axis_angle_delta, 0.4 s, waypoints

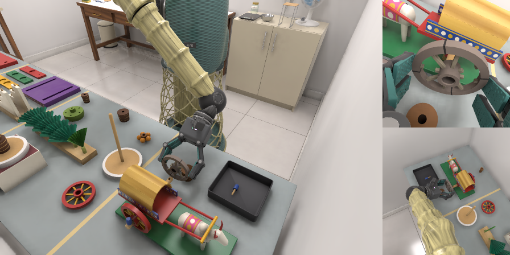R 897 28 76, 76 -39 -52, -41 -91 7, 89. Camera 1322 95 581, -77 -6 -64, -8 100 2

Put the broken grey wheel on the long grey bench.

position: -0.9 -0.1 3.2; rotation: -0.60 0.39 0.70 33.8; gripper: 8.0
